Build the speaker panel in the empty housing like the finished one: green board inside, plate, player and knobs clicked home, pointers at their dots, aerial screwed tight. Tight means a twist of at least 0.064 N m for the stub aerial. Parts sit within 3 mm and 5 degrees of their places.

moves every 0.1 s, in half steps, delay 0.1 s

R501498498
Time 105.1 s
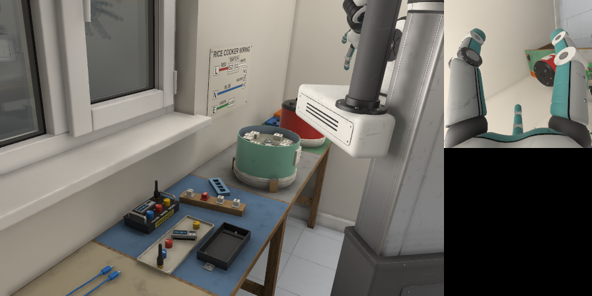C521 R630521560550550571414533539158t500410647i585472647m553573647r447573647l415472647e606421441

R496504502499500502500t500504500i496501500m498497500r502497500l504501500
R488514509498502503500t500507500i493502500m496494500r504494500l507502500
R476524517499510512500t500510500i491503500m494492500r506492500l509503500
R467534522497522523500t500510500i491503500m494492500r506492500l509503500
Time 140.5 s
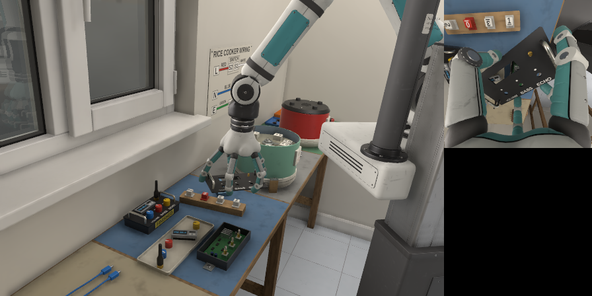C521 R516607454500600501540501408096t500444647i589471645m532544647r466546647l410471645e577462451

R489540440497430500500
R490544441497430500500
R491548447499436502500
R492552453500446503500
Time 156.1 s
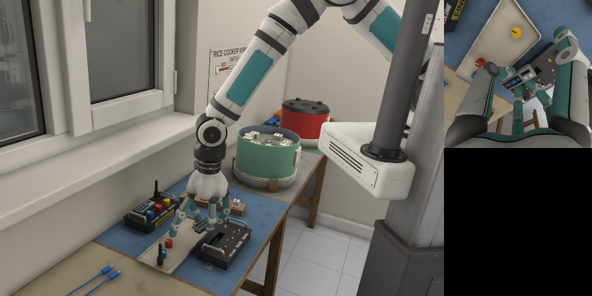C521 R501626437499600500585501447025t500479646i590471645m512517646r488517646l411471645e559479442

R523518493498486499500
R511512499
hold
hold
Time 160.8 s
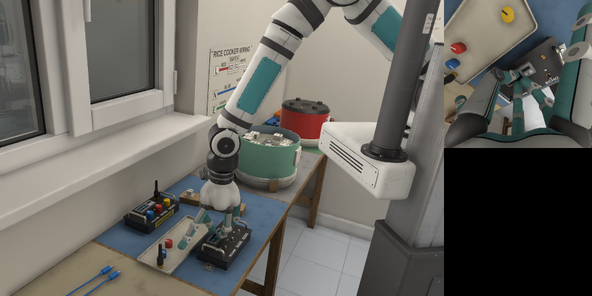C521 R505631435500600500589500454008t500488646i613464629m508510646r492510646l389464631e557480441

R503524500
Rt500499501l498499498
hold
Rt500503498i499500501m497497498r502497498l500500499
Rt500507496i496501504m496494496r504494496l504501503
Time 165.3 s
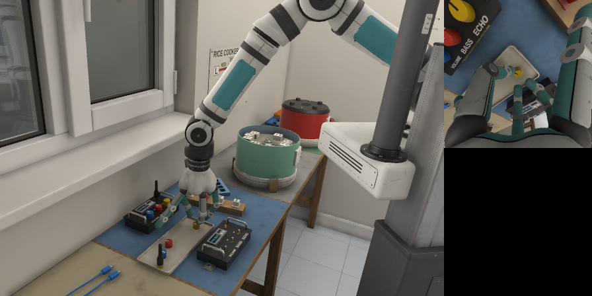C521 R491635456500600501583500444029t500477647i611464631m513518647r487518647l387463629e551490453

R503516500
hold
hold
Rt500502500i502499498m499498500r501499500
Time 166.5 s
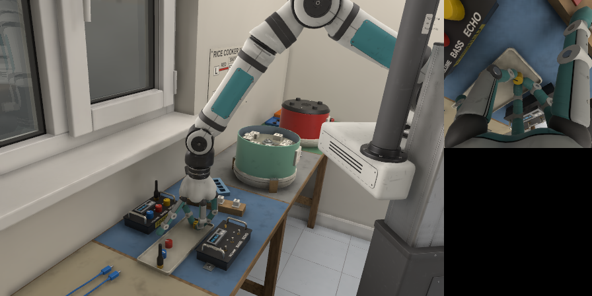C521 R491638456500600501583500444015t500485646i605466636m509513646r491513646l392465633e550491453

R500486500i497501503l506502505
R500472500i498501502m495493496r505493496l506502505
R502454501i499501501
R503446500
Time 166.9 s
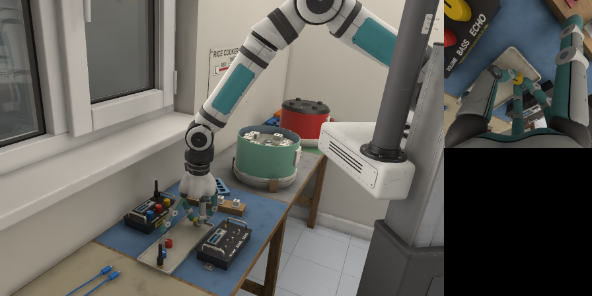C521 R491633456500600501583500444015t500485646i601467639m509513646r491513646l398467639e552488453

R503464500
R503488500
hold
hold
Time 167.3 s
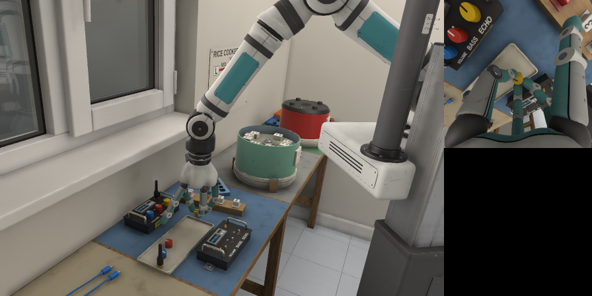C521 R491628456500600501583500444015t500485646i600468640m509513646r491513646l399467640e554485452

R512488494500502500500t500512494m494490494r507491494
R528478487500506500500t500512493m493490493
R559478473499516502500i499500500
R587482461499526502500r507490493l501500501
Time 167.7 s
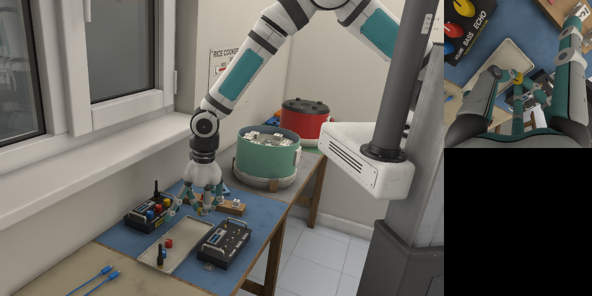C521 R498625453500600500579500439014t500485646i600468640m509512646r491513646l399467640e558479451

R595490458500530500500
R589500458500528497500t500512493i496501502
R570508469499522494500i494502503r507491494
R550510478499516492500
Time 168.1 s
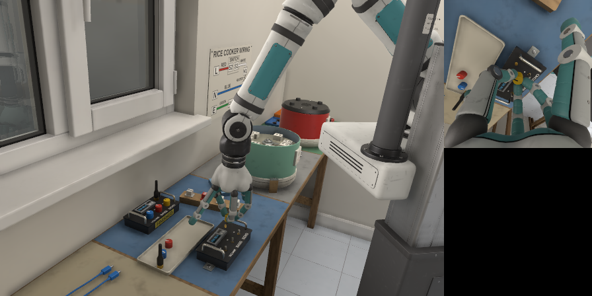C521 R516625444501600500565500424014t500485646i596469642m509512646r491512646l402468641e564472446

R528512487497510490500i495502503
R515512494498504493500i495502502
R506506499498500496500
hold
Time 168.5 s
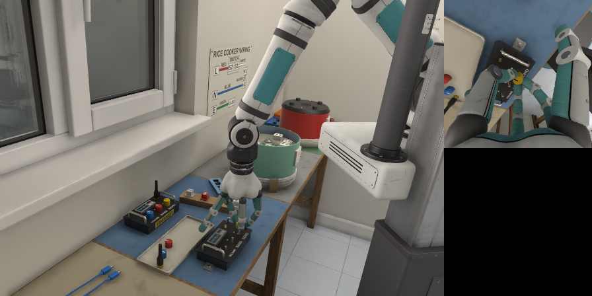C521 R520627443506600499562495421014t500485646i589471645m509512646r491512646l402468641e563474446

hold
Rt500515491i501499500m492488492r509489492l498499498
R502500501500498503500t500524483i502499499m487482486r514482486
R502502501t500526481i501499500m486480484r515480484
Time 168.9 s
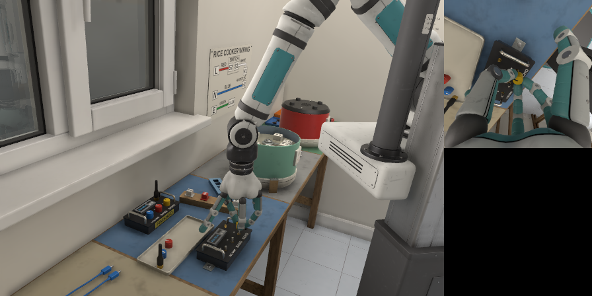C521 R520627443506600499562496422013t500486645i590471645m509512646r491512645l403468642e563474446

R502504501500498503500m485480483l497499498
R502508501499498502500i499500501
R503510500
R503510500t500526481m485479482r514479483
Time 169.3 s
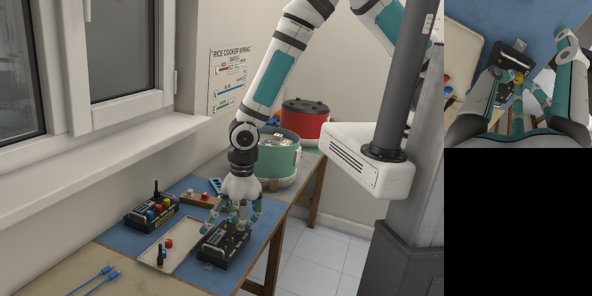C521 R520629443505600498563496423013t500486645i590471645m509512646r492512645l403468642e562475446

R500510500
R500508500r515479483
R502504501
hold
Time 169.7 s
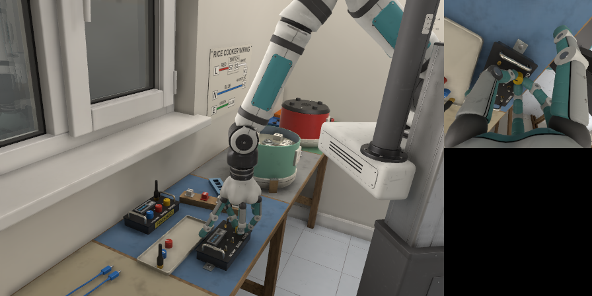C521 R520631443505600498563496423013t500486645i589471645m509512645r492512645l403468642e561476446

R503500500
hold
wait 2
R502504501
R502508501
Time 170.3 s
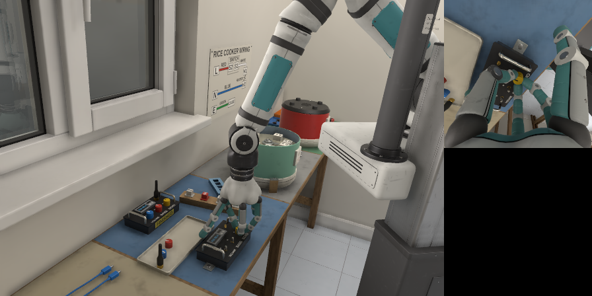C521 R520631443504600498563496423013t500486645i589471645m509512645r492512645l402468642e560476446

R502514501
R502520501
R502520501t500527479m484479482r515478482
R503522500t500527479m483478481r515478481
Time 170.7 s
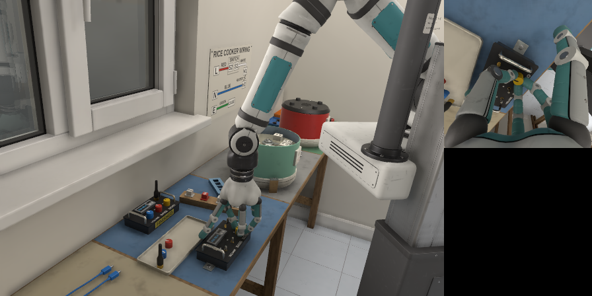C521 R520633443504600498563496423012t500487644i589471645m509512645r492512645l402468642e559478446

Rt500528478m483478481r516478481
Rm482477480r516477481
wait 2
R504510501500504500500
R504506501500510500500
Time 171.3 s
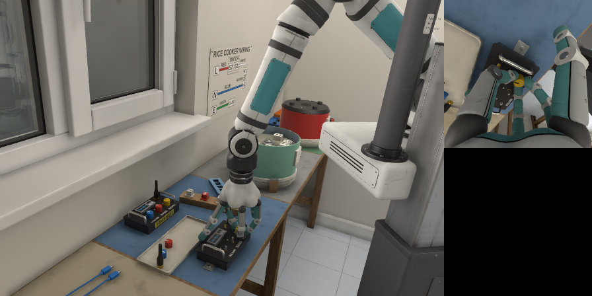C521 R520633443504600498563496422012t500488644i589471645m510511645r492512645l402468642e559478446

R504502501500516500500
R504498501500518500500t500522485m485483486r512482486
R504498501500512500500t500508496m494494496r504493496l499500500
Rt500500499m499500500r500499500
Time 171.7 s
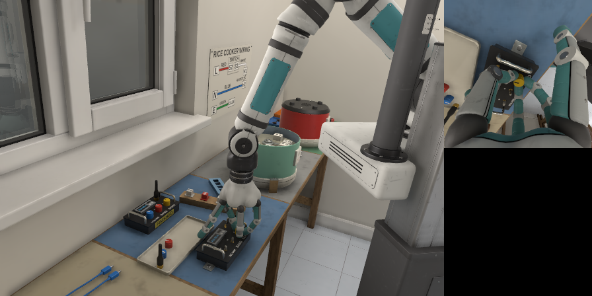C521 R520633443504600498554496416013t500487644i589471645m511511646r493513645l402468642e560478446

Rt500500499m500501500r499500500
R503500500500502500500t500500499
Rt500500499m500500499r500500499l501500501
R502496501500500500500m500500499r500500499
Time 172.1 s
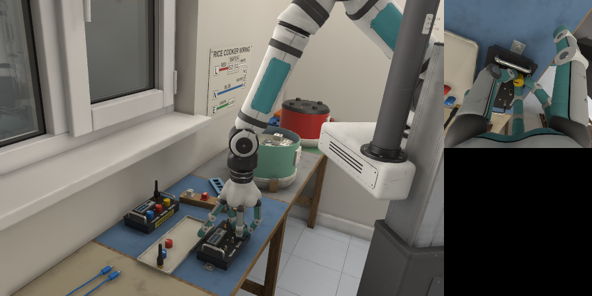C521 R520633443504600498553496415017t500485644i589471645m512513646r491514646l402468641e560477446

R503482500t500498499m501502499r498502499l501500501
R503466500502502504500l500499500
R506454499502514517500l499500500
R507452498501528531500t500498502i511497494m501502501r498502501l493498495
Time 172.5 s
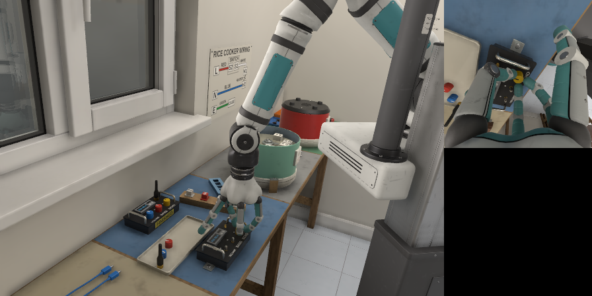C521 R520628443501600499552498414020t500483643i589471645m513514645r490516645l403468642e565472446

R505462497496534540500t500496502i516495490m501503501l491498493
R504474498492534545500t500496502i516495489m500503501r498502501l493498495
R501482498490532548500i512496491r498501501l490497492
R500484497484532549500t500498501i509497493
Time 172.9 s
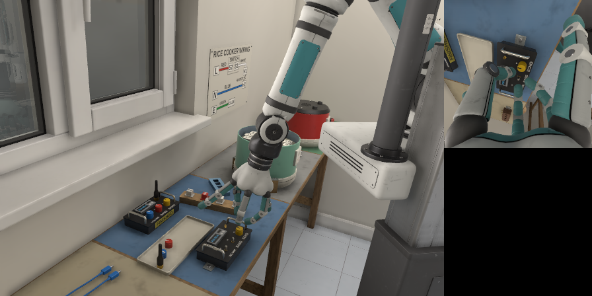C521 R520621442471596499528507404026t500479645i605466636m513517646r488517646l397466638e573465445

R497486498480532548500l493498494
R494488498476532547500i503499497l496499496
R488488496470536545500
R481488495464538543500l498499498
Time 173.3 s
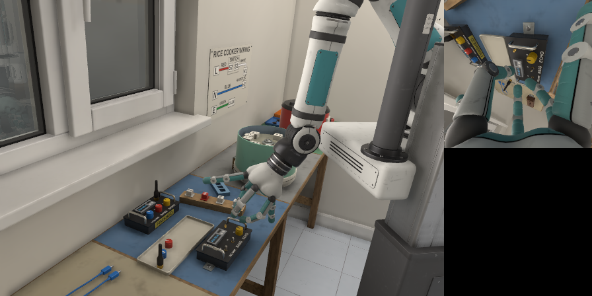C521 R518618441439579495502496400028t500478646i612464630m513517646r487518646l390464631e568468445

R474490495456542529500i503499497l496499496
R465490493449544516500l496499496
R456492491447546506500
R452494490446546498500i502499498
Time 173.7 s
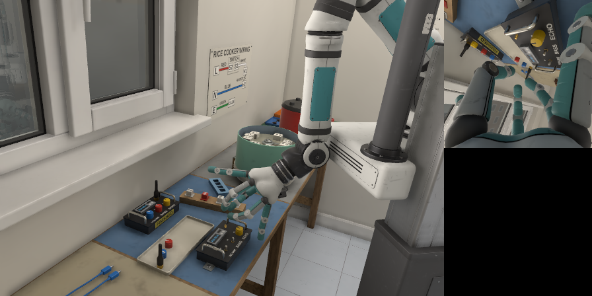C521 R509615439424564494470457415028t500478646i612464630m513517646r487518646l389464631e563473443

R448498492447544489500l497499497
R443500491452544480500
R443500491459542468500
R448500492468540457500
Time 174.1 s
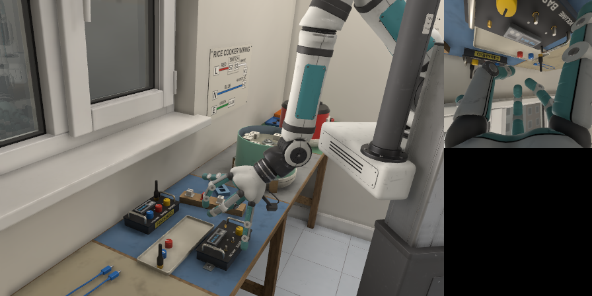C521 R499616437430571494443439445028t500478646i613463629m513517646r487518646l388464630e565471443

R452502496477536451500
R457502494482532452500
R468502495488524460500
R478502498495518471500
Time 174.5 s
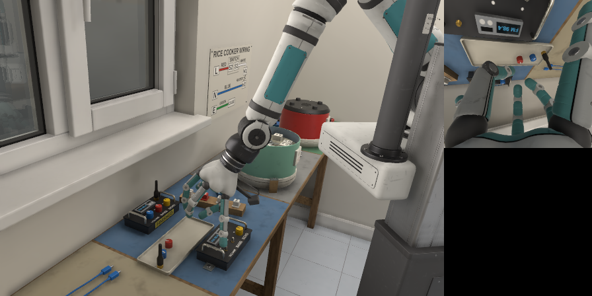C521 R488617435459591496412459475028t500478646i613463629m513517646r487518646l388464630e565472443

R484502500497516478500
R484504500497514478500
R475506496497518472500
R464510494497526462500
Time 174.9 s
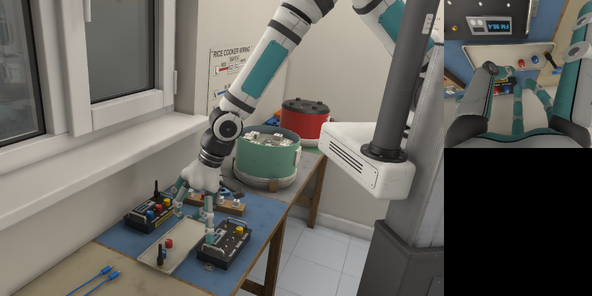C521 R485618435474596498405474485028t500478646i613463629m513517646r487518646l388464630e561476442

R458516495498530460500
R458522495499532469500
R468524495500522480500
R481522498501510493500
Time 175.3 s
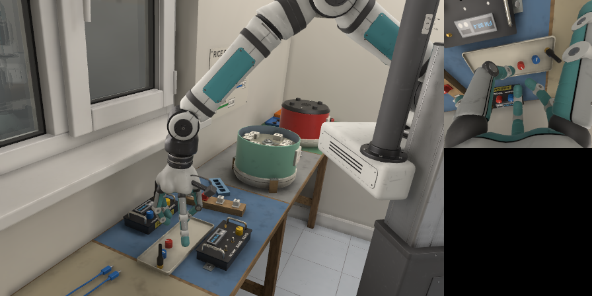C521 R476623434500600500400500508028t500478646i613463629m513517646r487518646l388464630e551491441

R493516499
hold
hold
R502500501500498500500
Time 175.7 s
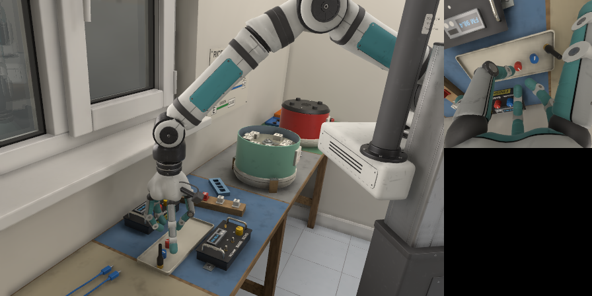C521 R474626434500600500400500510028t500478646i613463629m513517646r487518646l388464630e549493441

R502510501500496500500
R502522501499494502500
R503538500499492502500
R504548501500492500500t500501500r501499500l499499499
